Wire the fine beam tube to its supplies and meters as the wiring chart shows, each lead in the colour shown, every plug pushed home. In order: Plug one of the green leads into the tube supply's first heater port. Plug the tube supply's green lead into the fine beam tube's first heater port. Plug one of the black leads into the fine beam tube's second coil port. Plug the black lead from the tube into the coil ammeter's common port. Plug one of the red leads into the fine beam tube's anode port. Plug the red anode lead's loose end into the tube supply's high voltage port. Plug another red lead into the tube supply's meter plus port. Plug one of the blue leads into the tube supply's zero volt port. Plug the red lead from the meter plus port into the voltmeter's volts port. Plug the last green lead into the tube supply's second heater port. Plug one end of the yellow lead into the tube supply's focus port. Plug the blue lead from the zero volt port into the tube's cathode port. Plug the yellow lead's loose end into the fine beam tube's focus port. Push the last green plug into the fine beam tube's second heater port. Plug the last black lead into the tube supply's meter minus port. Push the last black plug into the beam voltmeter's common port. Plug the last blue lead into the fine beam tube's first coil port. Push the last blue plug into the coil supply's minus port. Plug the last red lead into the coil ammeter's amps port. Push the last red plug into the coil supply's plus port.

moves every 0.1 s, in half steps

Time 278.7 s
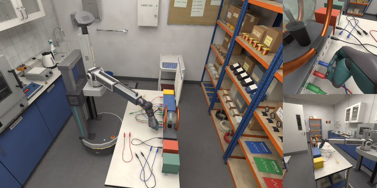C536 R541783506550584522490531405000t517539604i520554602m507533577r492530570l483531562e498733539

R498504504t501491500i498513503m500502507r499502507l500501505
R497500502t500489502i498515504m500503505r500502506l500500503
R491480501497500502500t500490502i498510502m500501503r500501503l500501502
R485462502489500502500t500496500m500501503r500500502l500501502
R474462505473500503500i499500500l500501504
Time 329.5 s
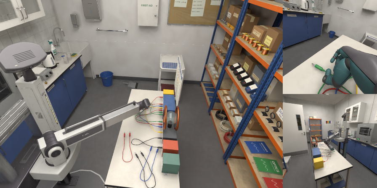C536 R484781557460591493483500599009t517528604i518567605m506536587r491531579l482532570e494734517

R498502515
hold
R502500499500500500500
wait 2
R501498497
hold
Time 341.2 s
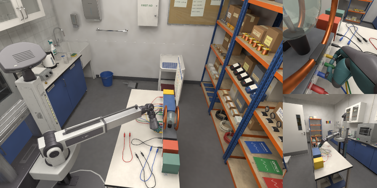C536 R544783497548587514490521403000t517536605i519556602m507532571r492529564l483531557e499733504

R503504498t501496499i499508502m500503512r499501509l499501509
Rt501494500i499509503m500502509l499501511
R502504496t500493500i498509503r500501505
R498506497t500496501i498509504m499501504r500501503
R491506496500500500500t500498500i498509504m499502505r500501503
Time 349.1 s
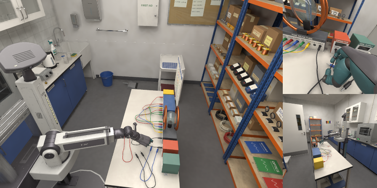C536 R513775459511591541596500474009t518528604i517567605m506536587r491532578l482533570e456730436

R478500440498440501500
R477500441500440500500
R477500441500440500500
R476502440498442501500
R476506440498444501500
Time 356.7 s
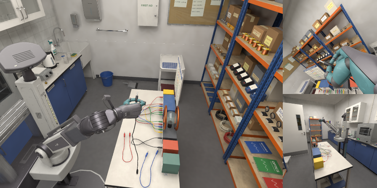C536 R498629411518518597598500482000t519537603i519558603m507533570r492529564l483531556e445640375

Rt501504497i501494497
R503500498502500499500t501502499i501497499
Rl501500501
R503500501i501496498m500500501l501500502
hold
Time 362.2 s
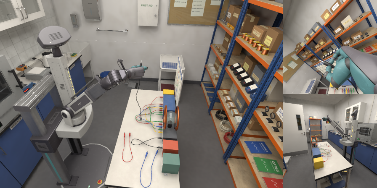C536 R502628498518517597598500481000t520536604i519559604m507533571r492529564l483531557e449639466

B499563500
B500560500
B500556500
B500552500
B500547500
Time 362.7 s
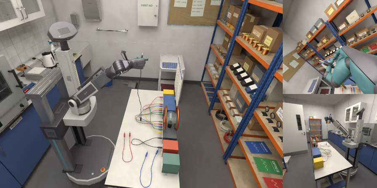C536 R503628534518517597598500481000t520536604i519559604m507533571r492529564l483531557e450639498

B500542500
B500537500
B500530500
B499524500
B499517500
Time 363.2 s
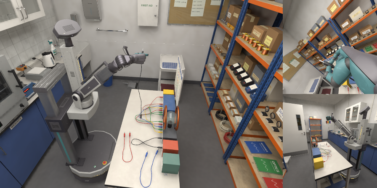C536 R504628553518517597598500481000t520536604i519559604m507533571r492529564l483531557e451639516

B500510500
hold
hold
hold
hold
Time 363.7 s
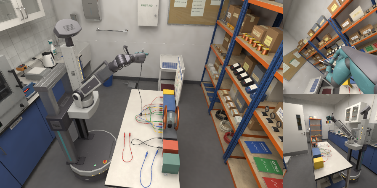C536 R504628555518517597598500481000t520536604i519559604m507533571r492529564l483531557e451639519

hold
hold
hold
hold
R503500501
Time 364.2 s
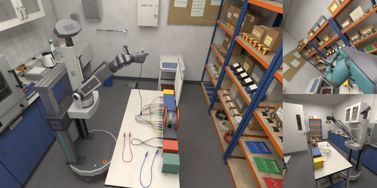C536 R504628555518517597598500481000t520536604i519559604m507533571r492529564l483531557e451639519

R505502508
R510502522
R513502546
R518502569
R523502585
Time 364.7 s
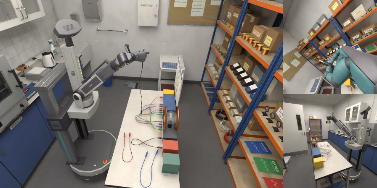C536 R507629565518517597598500482000t520536604i519559604m507533571r492529564l483531557e453640528

R525502591t500503498i500495497
R525504595t501504497i501494496l500500501
R524506596500502500500t500505497i501493496
R524508596498508501500t501506496i502492495m500500499
R525510595495516503500t500507496l501500500
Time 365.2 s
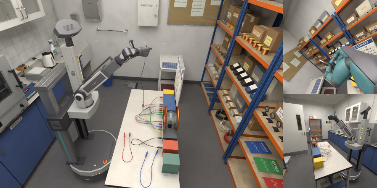C536 R512630589519518597598500481000t520536604i519558603m507533571r492529564l483531557e457641550

R525512595491524504500t501508496i502492495
R524512596486530504500t500509496i501490495
R524514596486534504500i501490494
R523518595487534506500
R522522586488532508500
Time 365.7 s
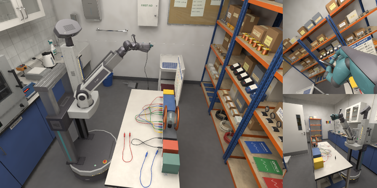C536 R520635619543530585589500455000t519536604i520557603m507532570r492529564l483531556e455639583

R520524575490528506500
R514528555493520504500t501510494
R507532533495514503500
R491532513495512503500t501507496i500494496
R471532502496514505500t501504498i500496498
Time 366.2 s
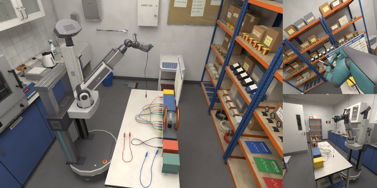C536 R523642632556537574580500440000t519536604i520557603m507532570r492529564l483531556e454643602

R449544502493520507500m500500501l500500501
R435558506489526509500t500505497
R429570505489530512500t500506496i501494497
R427576501488530515500t500507496i501493496
R428586499487532518500t500508495i501492495m500500499
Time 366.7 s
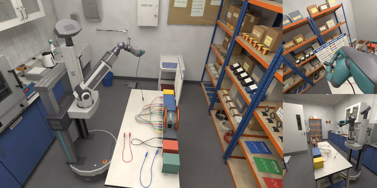C536 R507657633568547556564499423000t520536604i519558603m507532571r492529564l483531557e436653614

R430596495489534519500t501509495i502491495
R436604489490534521500t501510494
R442608480491534523500i502491495
R458612465492534524500l501500500
R478614447492534524500
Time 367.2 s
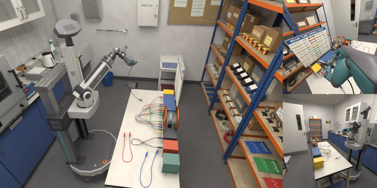C536 R487688627572565526534500406000t520536604i520557603m507532570r492529564l483531557e426671623

R498612435493532526500
R516610428495530525500
R537606431497524521500
R554604437498518515500
R569600444499514513500
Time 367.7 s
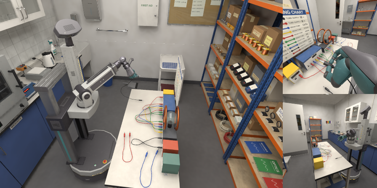C536 R493719609563578506510500400000t520537604i520557603m507532570r492529564l483531556e438690618

R579596452499510510500
R586592457499508510500
R587592461499508510500
R587592466501508509500
R586592471501510509500
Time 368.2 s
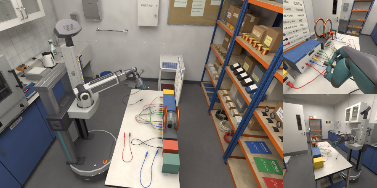C536 R515745597556583500501500400000t520537604i520557603m507532570r492529564l483531556e462709613

R582594476501510509500
R574596481501508509500
R563596488501508509500
R556596490501508509500
R548588493502506506500
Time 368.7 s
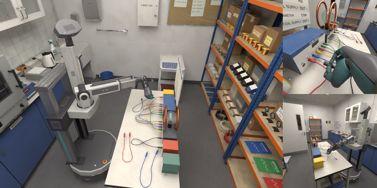C536 R533772593549587495492499400000t520537604i520557603m507532570r492529564l483531556e486729613

R541572493500504504500
R534548495
R527526497501500502500
R515510497
Rt501507496i500494496
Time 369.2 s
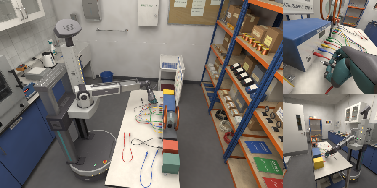C536 R541784592546588495490499401000t520537604i520557603m507532570r492529564l483531556e495738613

Rt500504498i499496498
Rm500500501l501500501
hold
hold
R512498500502500506500
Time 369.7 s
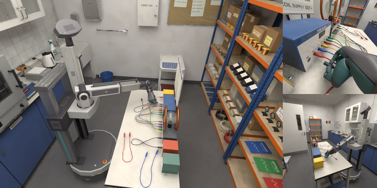C536 R541784592547588495490500401000t520536604i519558604m507532570r492529564l483531557e495738613

R524498504501500513500
R529500505503500515500
R529498505503500515500
R524498501
R518500498
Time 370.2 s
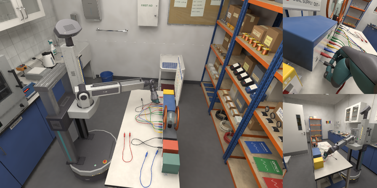C536 R548784593536593496490500401000t520536604i519558604m507532570r492529564l483531557e506736614

R514500496
R512500497
hold
Rt501505497i501495497m500500501l500500502
Rt501506497i501494497l500500501
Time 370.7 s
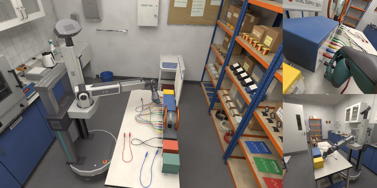C536 R550784593536593496490500401000t519537604i519558604m507532571r492529564l483531557e508736614

Rt501507496i501493496m501500500
Rt502508496i502492496m500500499
Rt502509495i502491495
R501500497t502510494i502491494
R494500499i501491494l501500500
R488500500
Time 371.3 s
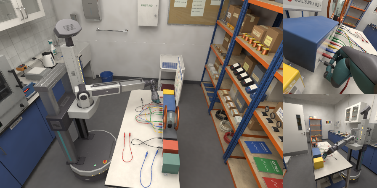C536 R549784593536593496490500401000t520537604i519557603m507532570r492529564l483531557e507736614

R486500500t500507497i501494497
R487500499t500504498i501496498
hold
Rm500500501l501500501
hold
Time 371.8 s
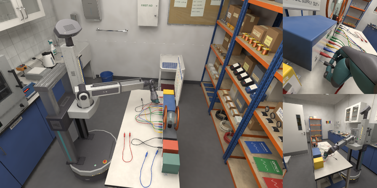C536 R546784593536593496490500401000t520536604i519558604m507532571r492529564l483531557e505736614

hold
R499500498
hold
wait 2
R507496500499498503500
R513494499499494503500
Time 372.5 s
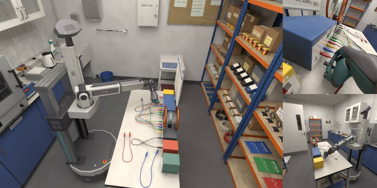C536 R547784594535593496490500400000t520536604i519558604m507532571r492529564l483531557e505736614

R515496497501494502500
R513498499
R511498498500498500500
R508500497
R505500497
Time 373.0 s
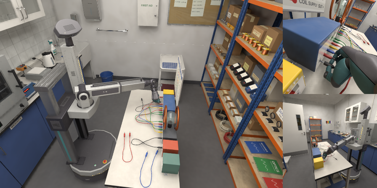C536 R550783594535594498494500400000t520536604i519558604m507532571r492529564l483531557e508735614

hold
hold
hold
R503500498t500507496i501492496m500500502r499500500l501500502
R506500498t501512493i502489493m500500501
R511500498r499500499l501500501
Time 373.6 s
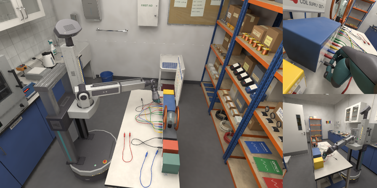C536 R551783594535594498494500400000t519536604i519558604m507532572r492529565l483531558e508735614

R515500497t501513493i502488493m500500499
R519500497t502515491i503486491
R521502496t503518489i502485489m500500498
R522504498t504520486i503483487
R519504497t504522483i504482486
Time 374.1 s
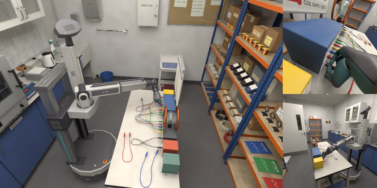C536 R554783593535594497494500400000t518537605i519556603m507532570r492529565l483530557e512735613

R518504498t505524481i505480484r500500498
Rt505525479i505480483
Rl500501500
hold
R511502498
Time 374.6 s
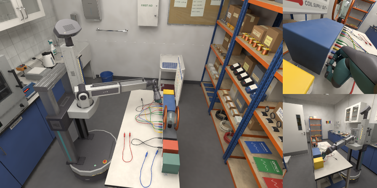C536 R555783593535594497494500400000t518537605i519557603m507532570r492529564l482531557e513735613

hold
Rt505520486i504484488l501500500
R504502500t501507496i501494497r500500499
R500504500t500499500i500501500r500500501l500499500
R499504498r500500501l500500501
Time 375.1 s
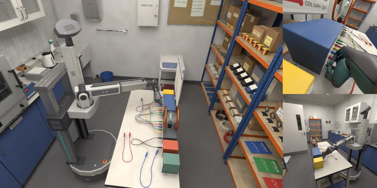C536 R555783593535594498494500400000t518537604i519557603m507532570r492529564l482531556e513735613

Rt500498500i500501500r499500500
R499502498i500501500r500500499l500501500
R496502500501500497500t500496501i499503501r500500499
R486504500500502493500t500493502i499507502m500500504r500500503l500500504
R476504499499504487500t500494501i499508502m500501507r499501506l500500505
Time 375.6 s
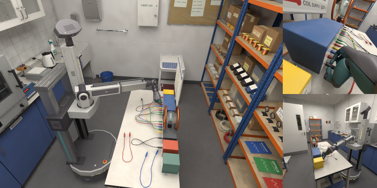C536 R553784593537593497493500400000t518533605i519561604m507532570r492529564l482531557e510736613

R473502498499506484500t500498499m500500509l500500509
R476502499500506486500i499505501m499503510l501499507
R487500499499502491500i500500501m499503509r500500506l501501507
R496500498i500498500m500502504r500500505l501501506
Rm500501503r500501504l500502505
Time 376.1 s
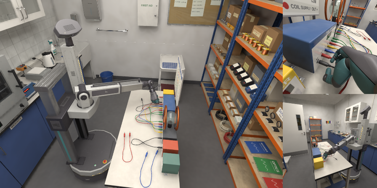C536 R548784593547588495490500400005t518531604i518566605m506535584r492530575l482531567e502738614

Rt500502500m500501503r500502503
Rt499504500i500496499r500501502
Rt500504500i501495499m500501502
Rt500503500
Rt500502500i501495499
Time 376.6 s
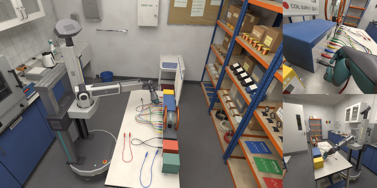C536 R549784593547588495490500400000t518535604i519560604m506536586r492531578l481532570e502738614

Rt500502500i500495499
Rt500502500
Rt500503500i501496499
Ri501496499
Rt501503497i501496497m500500499r500500498l501500499
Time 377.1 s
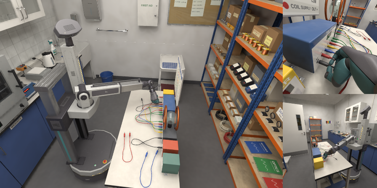C536 R548784593547588495490500400000t517537605i520555603m506536587r492531578l481532570e502738614

Rt501508494i501492494m500498496r500499496l501499496
Rt501508495i501493495l502499496
Rm500498496r500499496l502499496
R504500500i501494497m500498496r500499496l502500496
R511500498m500498496r500499496l501500496
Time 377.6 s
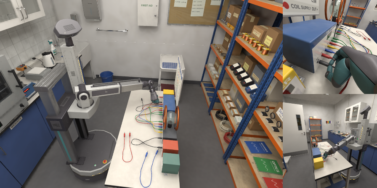C536 R549784593547588495490500400000t517539603i520554602m507533581r492530573l483531564e502738614

R514502496t501508496i501493496m500499496r500499496l501499496
R519502497t502509495i502491495m500499496r500499496l501499496
R522504498t502511494i502490494m500499496r500499496l500500496
R519504497t502512492i502489493m500499496r500499496
R519502497t503514491i503488492m500499496r500499496
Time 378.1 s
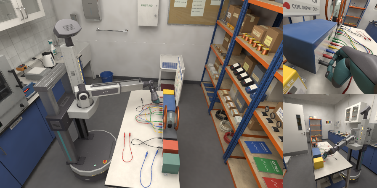C536 R550784593547588495490500401000t517539603i520553602m507532576r492529568l483531559e504739614

Rt503515490i503487491m500500496r500500496l500500498
hold
Rm500500497r500500497
Rm500501498r500501497
hold
R517502496l500500501
R509502499t502510494i501493495m500500503r499500503l500500502
R502502499t501498499i500504501m500502511r500499506l500500509
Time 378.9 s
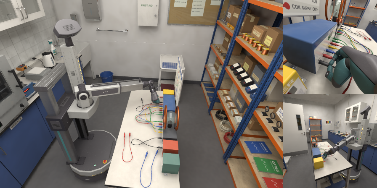C536 R550784593547588495490500401000t517539603i520553601m507533570r492529563l483531556e504739614

R499502498t500492501i498513504m500501513r499501508l500501513
R502498499t499489501i496514504m499503511r500501506
R497486499t500490502i497513504m499503508r499501504
R488472500t500495501i498506501m499503506r500501503l500502504
R474464500t500499500i499501500m500501503r500501503l500501502
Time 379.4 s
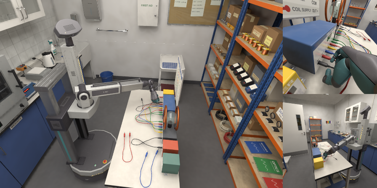C536 R549781593547588495490500400010t518527605i518569606m506536586r492530575l482531568e502736614

R465464501r500501503l500501502
R469472501m500500499
R481482500i500499500
R490492499
hold
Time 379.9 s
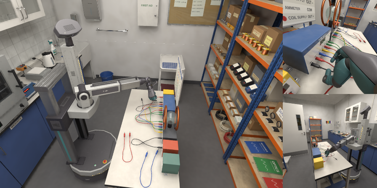C536 R542775594547588495490500400010t517528604i518568606m506536587r492531578l481532570e495731614

hold
hold
B499502500
B497508500
B494516500
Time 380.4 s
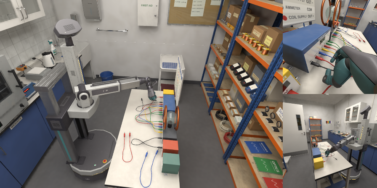C536 R541775596547588495490500400010t517528604i518568606m506536586r492531578l481532570e495731616

B491524500
B489532499
B487538499
B485543500
B483547500
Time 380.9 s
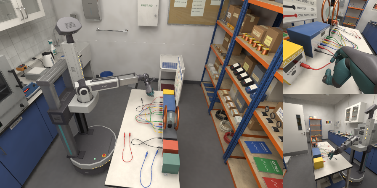C536 R535775616547588495490500400010t517528604i518568606m506536586r492531578l481532570e489731634

B482549499
B482549499
B482549500
B483547500
B485542499
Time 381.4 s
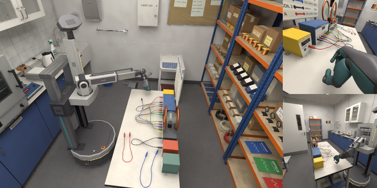C536 R526775643547588495490500401010t517528604i518568606m506536586r492531578l481532570e481731661

B487537499
B489531500
B491523500
B494515500
hold
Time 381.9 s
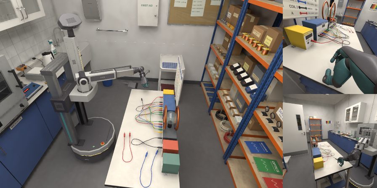C536 R522775656547588495490500401010t517528604i518568606m506536586r492531578l481532570e476731676

hold
hold
hold
hold
hold
hold
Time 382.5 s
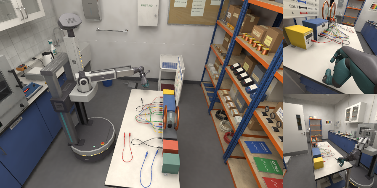C536 R522775656547588495490500401010t517528604i518568606m506536586r492531578l481532570e476731677

R496498483500490500500
R489498469501476502500
R482496450500460504500
R478496436499450506500
R475496425498444504500
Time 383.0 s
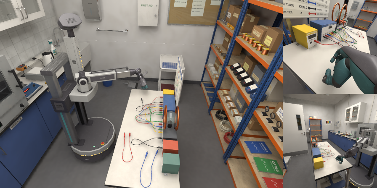C536 R519774647544590507517500402009t517528604i518568606m506536586r492531578l481532570e466729661

R474494424499442503500
R474494424499442503500
R475494425498440504500
R475496425498440504500
R477496424497442502500
